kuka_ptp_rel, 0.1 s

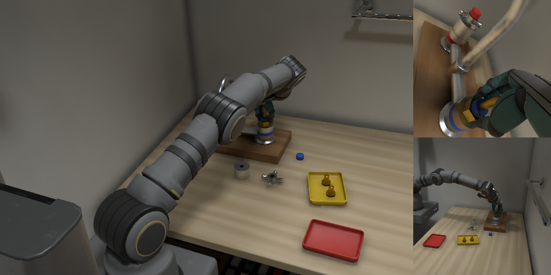R joints 19 62 17 42 20 60 -69, 663 -30 98, 0 1 -100, 67 75 0, 14, tips -1 28 101, 20 54 105, 4 55 105. Torso joints 462. Base. Camera -386 -404 763, 74 40 -54, 43 -90 -8

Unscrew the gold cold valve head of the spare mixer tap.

GRIP(0.0)
SET_thumb({thumb_x 1.7, thumb_y 2.6, thumb_z -3.4})
SET_index({index_x 0.5, index_y -1.2, index_z -1.5})
SET_middle({middle_x 0.4, middle_y -1.7, middle_z -1.0})
